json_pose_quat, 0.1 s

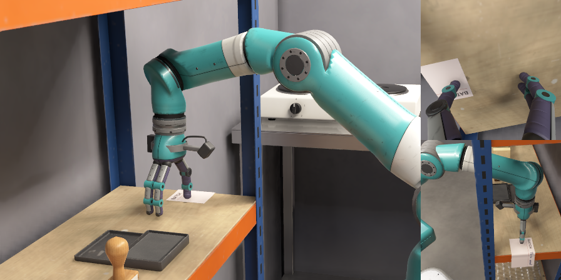R 340 -403 963, 5 3 -100, 81 59 6, 95, tips 0 -58 121, 10 52 123, -10 52 123. Camera 758 716 1380, -40 -88 -25, -91 42 -4
{"arm": {"position": [0.340, -0.403, 0.963], "rotation": [0.017, 0.453, 0.891, 0.027], "gripper": 0.095, "thumb": [0.000, -0.058, 0.121], "index": [0.010, 0.052, 0.123], "middle": [-0.010, 0.052, 0.123]}}

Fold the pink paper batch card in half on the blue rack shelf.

{"arm": {"position": [0.342, -0.402, 0.960], "rotation": [0.018, 0.454, 0.890, 0.034], "gripper": 0.078, "thumb": [0.000, -0.046, 0.123], "index": [0.010, 0.051, 0.123], "middle": [-0.010, 0.051, 0.123]}}
